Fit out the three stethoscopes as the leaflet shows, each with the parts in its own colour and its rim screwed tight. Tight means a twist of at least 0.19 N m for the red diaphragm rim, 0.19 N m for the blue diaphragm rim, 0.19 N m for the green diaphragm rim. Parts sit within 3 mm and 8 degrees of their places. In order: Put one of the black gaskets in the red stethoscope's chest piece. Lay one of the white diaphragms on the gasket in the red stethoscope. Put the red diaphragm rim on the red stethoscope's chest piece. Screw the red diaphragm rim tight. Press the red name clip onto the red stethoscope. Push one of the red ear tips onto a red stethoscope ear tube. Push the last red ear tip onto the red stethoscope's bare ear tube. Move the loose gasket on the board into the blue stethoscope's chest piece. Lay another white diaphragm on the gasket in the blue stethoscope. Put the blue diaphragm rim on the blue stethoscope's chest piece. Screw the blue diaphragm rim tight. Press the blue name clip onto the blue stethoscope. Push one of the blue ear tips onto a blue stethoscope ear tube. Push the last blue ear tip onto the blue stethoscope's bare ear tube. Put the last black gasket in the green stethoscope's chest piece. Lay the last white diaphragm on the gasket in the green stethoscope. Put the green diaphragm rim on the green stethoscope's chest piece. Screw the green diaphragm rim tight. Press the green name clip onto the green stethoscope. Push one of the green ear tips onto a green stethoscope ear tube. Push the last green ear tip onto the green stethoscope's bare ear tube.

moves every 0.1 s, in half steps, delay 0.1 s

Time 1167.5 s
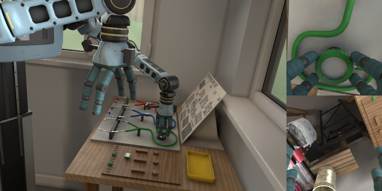C518 R489548376500600501556499583112t519434631i519566631m481566631r481434631e416513358 L535622493500600501489499599044t519530631i519470631m481470631r481530631e480539540

Lt500499500i500501500m500501500r500499500
Lt500495499i500507499m500507499r500493499
Lt500490498i500513497m500513497r500487497
Lt500488497i500517496m500517496r500482495
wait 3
L497498500500544500500r500484496
L497498500500590500500
L497498500500628500500
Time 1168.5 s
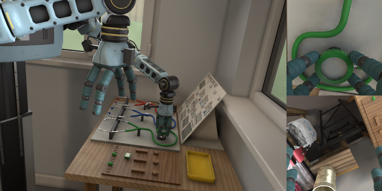C518 R489548377500600501556499583112t519434631i519566631m481566631r481434631e416513358 L535622493500600500499500600040t519528631i519472631m481472631r481528631e480539540

L497498500500642500500
L497498500500648500500
L497498500500650500500
L497496500499650498500
L497496500499650498500
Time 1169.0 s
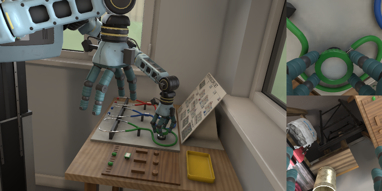C518 R489548376500600501556499583112t519434631i519566631m481566631r481434631e416513358 L535622493500600500581500558040t519528631i519472631m481472631r481528631e481537540

L497498500499652498500
L497498500502652499500
L497498500502652499500
L497498500500650500500
L498498501500650500500
